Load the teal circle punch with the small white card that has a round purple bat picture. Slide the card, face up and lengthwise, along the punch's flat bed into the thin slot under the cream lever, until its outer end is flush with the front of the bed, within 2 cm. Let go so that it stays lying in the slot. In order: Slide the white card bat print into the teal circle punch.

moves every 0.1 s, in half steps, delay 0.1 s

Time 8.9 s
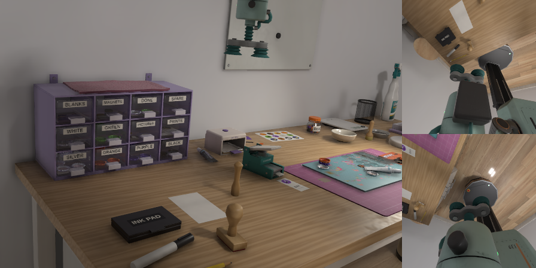C516 R633510426501600500599499485040e688436380 L522514431500600500599500485040e580431394

hold
L505504503500502500500
L511512509500504500500
L522528519499508497500
L533546532499512497500
L545560543500516496500
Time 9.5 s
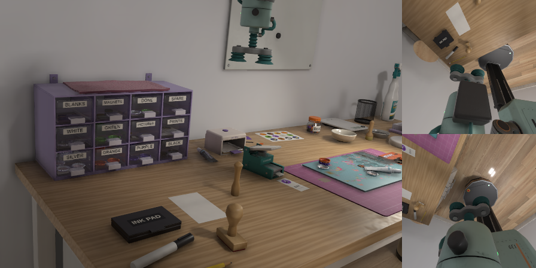C516 R633510426501600500599499485040e687436380 L525518434501600499598499481040e580432395

L554570551500520496500
L560574553498522495500
L561576552498522495500
L560576553498522495500
L560576553500520496500
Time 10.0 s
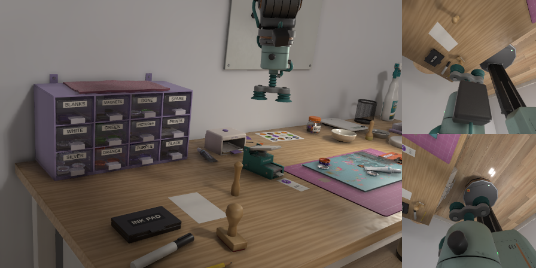C516 R633510426501600500599499485040e687436380 L540538447505600497593494463040e583443406

L560578553500520496500
L561576552498522495500
L560576553498522495500
L560576553498522495500
L560578553498522495500
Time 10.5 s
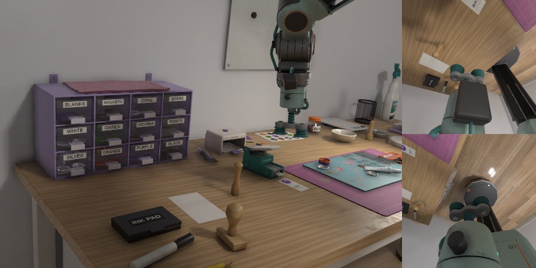C516 R633510426501600500599499485040e687436380 L556558462508599493583489446040e584458416

L558576553498522495500
L554576551500520496500
L551576549500520496500
L546568541499518497500
L536560534499514497500
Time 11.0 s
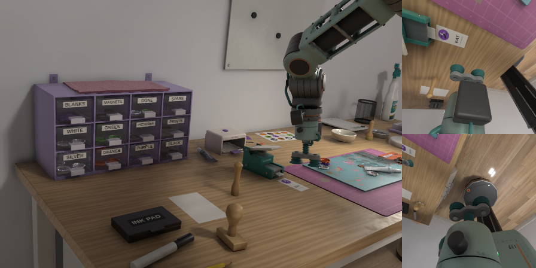C516 R633510426501600500599499485040e687436380 L570579475511599489570484431040e583478424

L525546525499512497500
L518534517501508498500
L510522510500506500500
L506512506
hold
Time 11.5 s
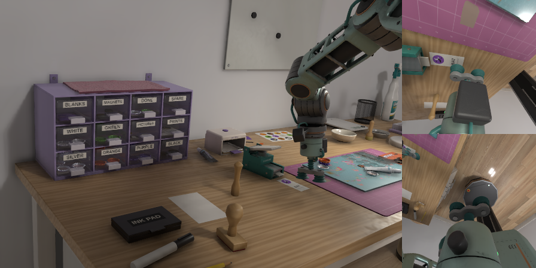C516 R633510426501600500599499485040e687436380 L576589481511598486564482425040e580492427

L502502501
hold
hold
hold
L497508501
L497520501
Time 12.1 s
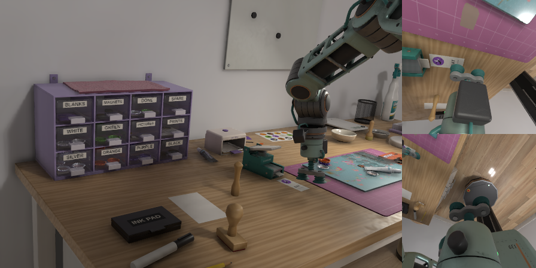C516 R633510426501600500599499485040e687436380 L576590481511598487564483425040e579493427

L497528501501500498500
L497526501
L498518499
L500510500
L500504500
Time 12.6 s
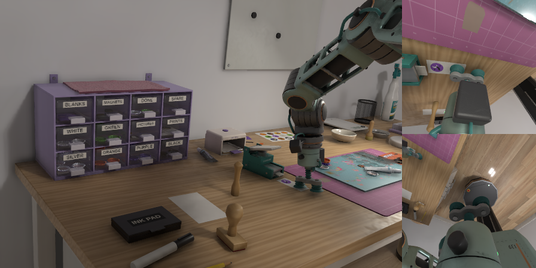C516 R633510426501600500599499485040e687436380 L576595481512598487564482425040e578498427

hold
hold
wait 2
L501500498500500500460
hold
hold
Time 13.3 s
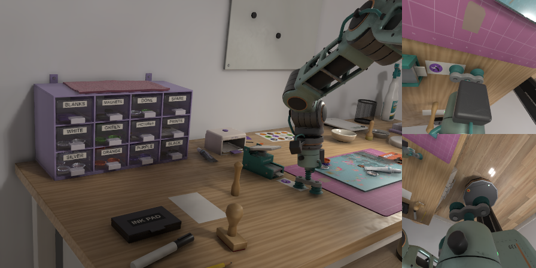C516 R633510426501600500599499485040e687436380 L576596481512598487564482425040e578498427

hold
hold
hold
hold
hold
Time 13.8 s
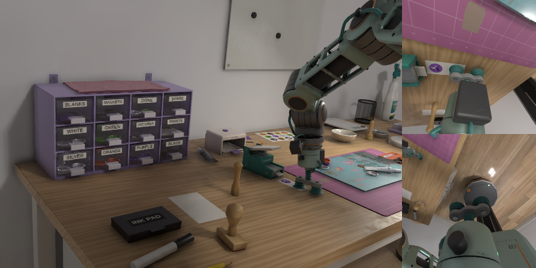C516 R633510426501600500599499485040e687436380 L576596481511599487564483425000e578498427

L506496494500500500500
L511492488503500504500
L513484489504500505500
L509476491504498505500
L498470504506496506500
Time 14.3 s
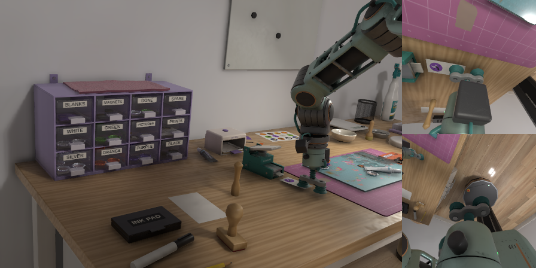C516 R633510426501600500599499485040e687436380 L577594479509599490564487425000e583494427

L487470516506496506500
L478480527
R500500500 L475496529502498501500
L477504526
L485502519502498501500
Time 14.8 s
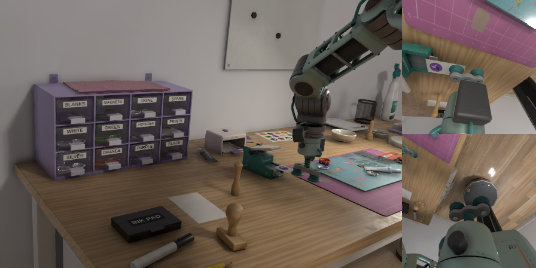C516 R633510426501600500599499485040e687436380 L573589484506600494567492426000e583491427

L492500510
L498500504
L499500502
hold
hold
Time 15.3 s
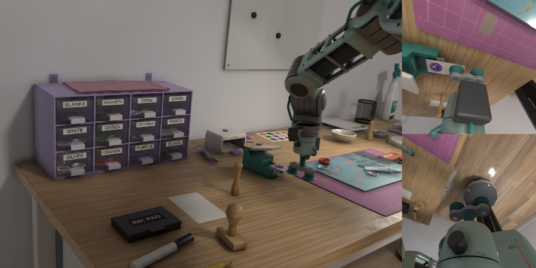C516 R633510426501600500599499485040e688436380 L571589487505600495567493426000e580494427

hold
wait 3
L498502504498498499500
L493504508498496499500
L490506510
L490506510
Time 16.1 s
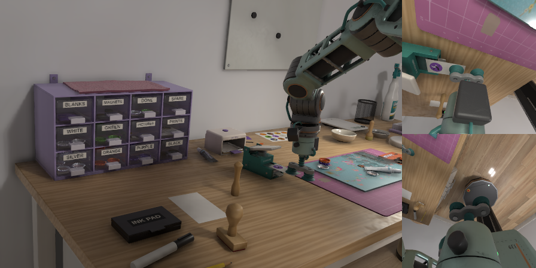C516 R633510426501600500599499485040e688436380 L571590488505600494568492427000e578495427

L489504512
L488502514
L485500515
L484500516
L483500518e468536496
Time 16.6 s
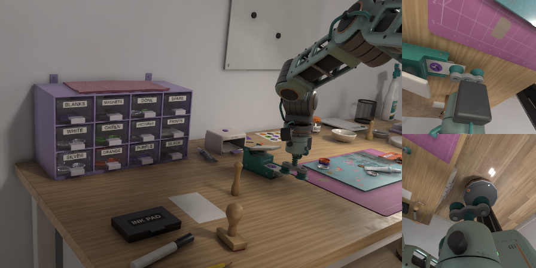C516 R633510426501600500599499485040e688436380 L568591491506600494569492428000e572500428

L483500518500500500500e468538496
L481500517e469538494
L485500515e473534494
L487500511e482524495
L491498509e486518497
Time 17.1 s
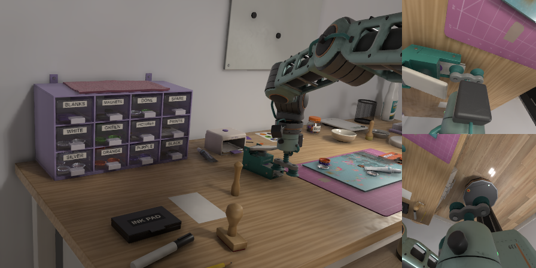C516 R633510426501600500599499485040e688436380 L563591496505600494568492428000e564510427

Le495512497
L499500502
hold
hold
hold
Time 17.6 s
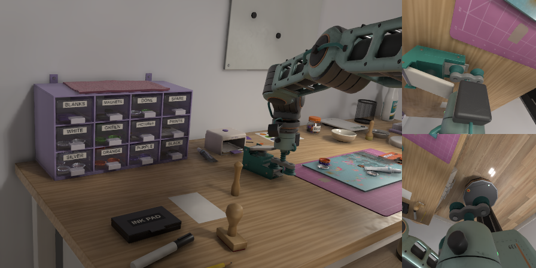C516 R633510426501600500599499485040e688436380 L562591497505600494568492428000e562512426

L500498500500500500530
hold
L501500498
hold
hold
hold
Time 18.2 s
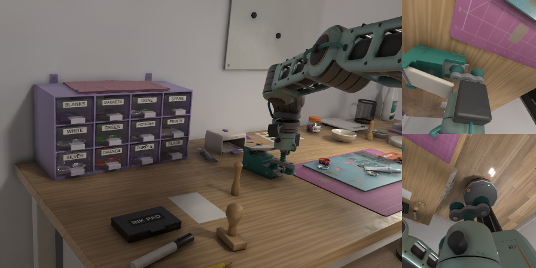C516 R633510426501600500599499485040e688436380 L562591497505600494568492428040e563512426

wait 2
L500490500
L504482497
L517482486
L527486472
L537478461
L540468456
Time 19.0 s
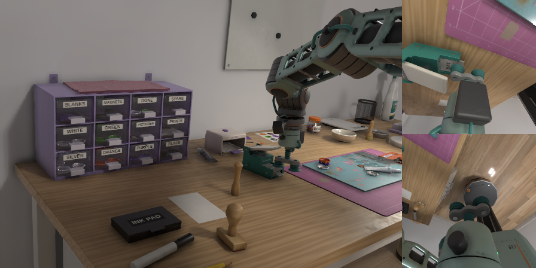C516 R633510426501600500599499485040e687436380 L565588494505600494568492428040e568503427

L536450460
L526436469
L519438478
L516448484
L513464489
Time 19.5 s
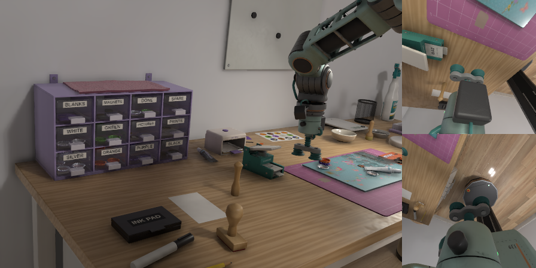C516 R633510426501600500599499485040e687436380 L573574485505600495569493428040e584483425

L507476492
L505486496
L504492497
hold
hold
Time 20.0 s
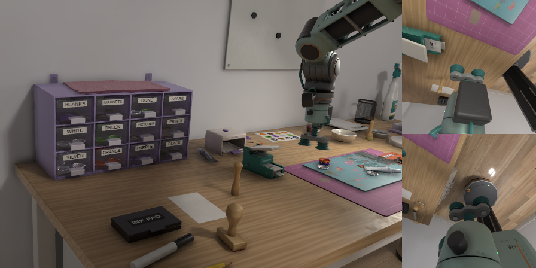C516 R633510426501600500599499485040e688436380 L575568483505600494569492428040e587477424

hold
hold
hold
hold
hold
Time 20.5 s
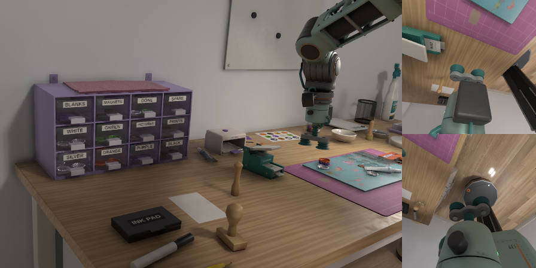C516 R633510426501600500599499485040e688436380 L575568483505600494569492428040e587477424

hold
hold
hold
hold
hold
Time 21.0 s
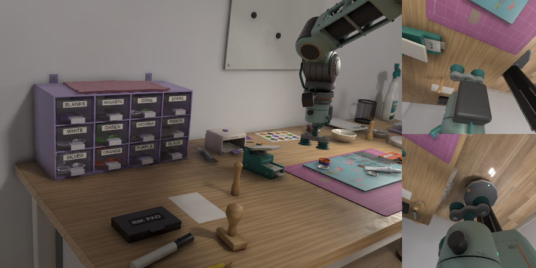C516 R633510426501600500599499485040e688436380 L575568483505600494569492428040e587477424

done
